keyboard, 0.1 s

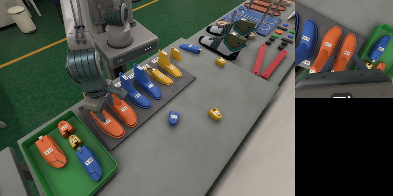R -157 468 281, 0 100 0, -28 0 -96, 62. Base. Camera 563, -1 81 59, 100 1 0

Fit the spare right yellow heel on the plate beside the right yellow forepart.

> d19 w12 q4
